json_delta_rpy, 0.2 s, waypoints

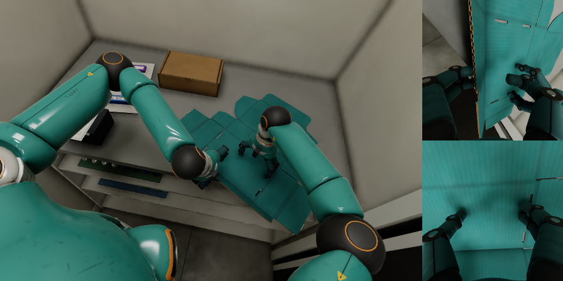R 545 -30 19, 2 -1 -100, 0 -100 1, 95, tips 0 -57 146, 12 56 147, -12 55 146. L 425 46 55, 51 2 -86, 86 1 51, 44, tips 0 30 129, 12 -31 132, -12 -31 132. Base. Camera 156 -113 667, 45 32 -83, 66 -75 7

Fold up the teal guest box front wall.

{"right": {"position": {"x": -0.1, "y": -0.2, "z": -17.1}, "rotation": {"roll": -1.0, "pitch": 0.1, "yaw": 0.2}, "grip": 0.79, "thumb": {"thumb_x": 0.0, "thumb_y": -5.4, "thumb_z": -0.1}, "index": {"index_x": 0.0, "index_y": -1.0, "index_z": 0.0}, "middle": {"middle_x": 0.0, "middle_y": -0.7, "middle_z": 1.9}}, "left": {"position": {"x": 26.3, "y": 1.5, "z": 13.1}, "rotation": {"roll": -0.3, "pitch": -0.6, "yaw": 0.0}, "grip": 0.23, "thumb": {"thumb_x": 0.0, "thumb_y": -0.1, "thumb_z": 0.1}, "index": {"index_x": 0.0, "index_y": 5.2, "index_z": -1.8}, "middle": {"middle_x": 0.0, "middle_y": 5.0, "middle_z": -2.0}}, "base": {"forward": -0.1, "left": 0.1, "turn_left": 0.0}}
